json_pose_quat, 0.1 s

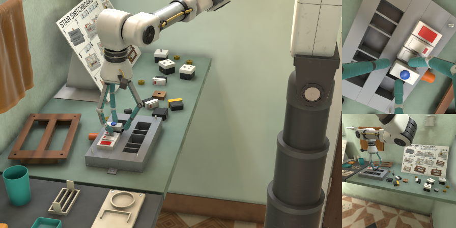R 496 -85 64, 4 -1 -100, 100 2 4, 35, tips 0 -23 199, 21 12 199, -21 12 199. Base. Camera 88 1057 779, 19 -85 -49, -98 -21 -1
{"arm": {"position": [0.496, -0.085, 0.064], "rotation": [0.018, 0.700, 0.714, 0.014], "gripper": 0.035, "thumb": [0.000, -0.023, 0.199], "index": [0.021, 0.012, 0.199], "middle": [-0.021, 0.012, 0.199]}, "base": [0.000, 0.000, 0.000]}

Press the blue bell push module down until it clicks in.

{"arm": {"position": [0.496, -0.085, 0.074], "rotation": [0.002, 0.700, 0.714, 0.004], "middle": [-0.020, 0.011, 0.199]}}
